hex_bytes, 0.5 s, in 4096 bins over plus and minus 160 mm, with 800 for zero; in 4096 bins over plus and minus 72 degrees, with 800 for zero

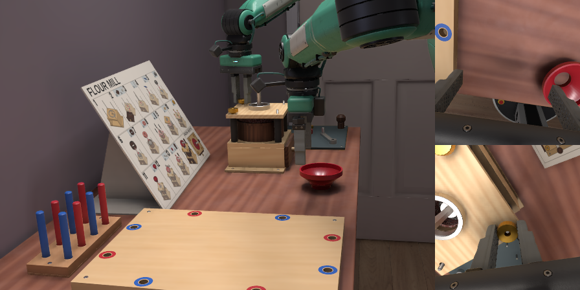R 53 287 1533, 0 100 0, -80 0 60, 25. L 162 328 1124, 0 100 0, 25 0 97, 110. Base. Camera 1253, -1 26 96, 100 6 0

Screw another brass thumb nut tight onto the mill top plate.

80280280F7FF7FE52BA3C800800800800800800000800800800
